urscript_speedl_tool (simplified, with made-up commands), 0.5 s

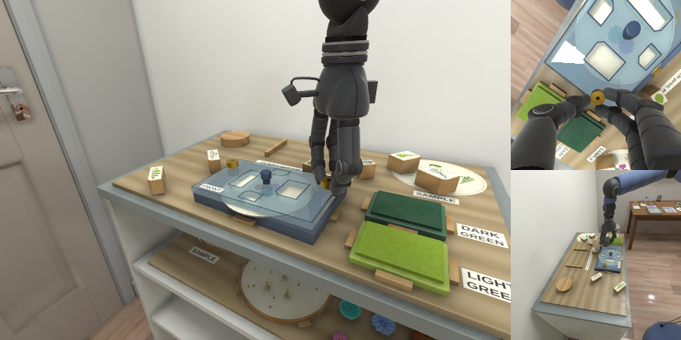R 121 202 382, 0 100 0, -6 0 100, 12, tips 0 -20 176, 15 20 177, -15 9 174. Camera 276, -2 43 90, 100 5 0

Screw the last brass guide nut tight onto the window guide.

speedl(in_tool([-0.006, 0.003, -0.014, -0.01, -0.02, -0.67]), a=5)
rq_move(255)
set_thumb([0.000, 0.000, 0.000])
set_index([0.000, 0.000, 0.000])
set_middle([0.000, 0.000, 0.000])
